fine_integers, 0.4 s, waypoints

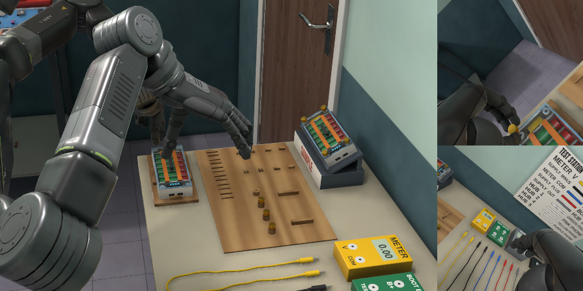R 434 -228 357, 0 0 -100, 100 0 0, 96, tips 15 -12 123, 21 106 124, 4 106 125, -13 107 122, -28 104 102. L 402 303 69, 1 0 -100, -20 -98 0, 6, tips 15 -38 124, 24 -59 125, 6 -59 125, -10 -43 56, -22 -42 51. Base. Camera 300 -1028 856, 16 84 -52, 98 -19 0
43414,-22819,35742,22208,22219,3,9600,1496,-1198,12309,2111,10565,12424,396,10618,12530,-1254,10668,12163,-2815,10435,10223,40171,30344,6875,31230,-3143,136,631,1472,-3774,12359,2376,-5924,12463,647,-5886,12476,-966,-4312,5584,-2190,-4190,5121,0,0,0

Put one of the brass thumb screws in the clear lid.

43434,-22869,35768,22213,22219,-29,9600,1493,-1192,12310,2113,10562,12425,393,10616,12531,-1256,10666,12164,-2816,10434,10224,40018,30569,6691,31246,-2961,33,0,1572,-4674,12061,2274,-5524,12363,644,-5386,12276,-978,-4269,5595,-2125,-4105,5190,-43,-26,1
